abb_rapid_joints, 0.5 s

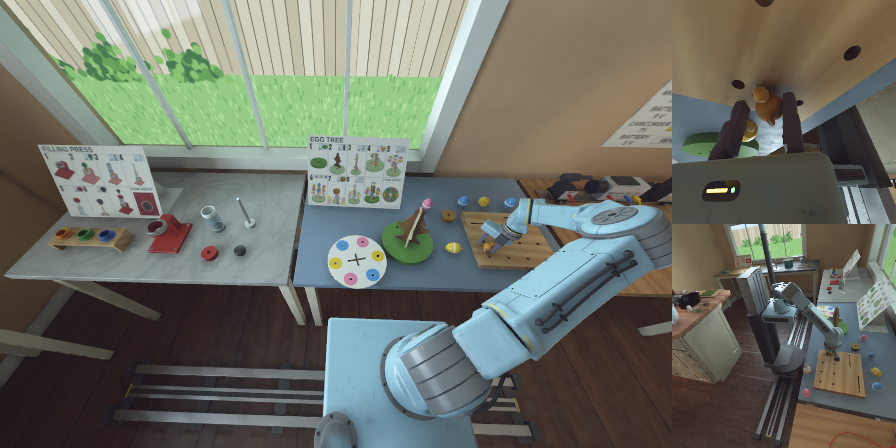R joints 62 67 34 81 -55 64 -165, 475 -390 44, -12 13 -98, -77 -64 1, 41. Torso joints 577. Base. Head 2 53. Camera 15 187 777, 61 2 -80, 4 -100 0
MoveAbsJ [62.4,66.9,33.7,80.9,-55.2,63.9,-164.6], vmax, fine, tool0;
g_MoveTo 40.8;
Set_torso [577.2];
Set_base [0.0,0.0,0.0];
Set_head [2.0,52.7];

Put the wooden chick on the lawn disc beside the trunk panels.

g_MoveTo 22.8;
Set_base [0.0,-0.1,0.0];
